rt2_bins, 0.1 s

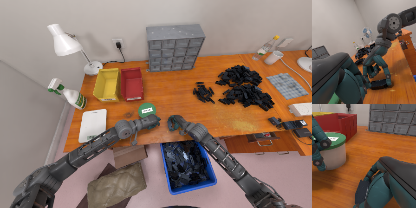R 407 -134 766, 0 51 -86, 100 -6 -3, 39, tips 15 9 124, 15 80 125, 6 45 62, -10 43 56. L 399 -49 831, 3 -48 -88, -37 81 -45, 0, tips 21 -44 80, 17 -48 125, 6 -43 74, -10 -40 66. Base. Head -9 63. Camera 222 -9 1473, 45 -7 -89, -15 -99 0

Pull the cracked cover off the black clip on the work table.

0 128 128 128 128 128 128 192 128 128 128 128 128 128 128 128 128 128 128 128 131 117 122 128 128 128 255 128 128 128 128 128 128 128 128 128 128 128 128 128 128 128 128 128
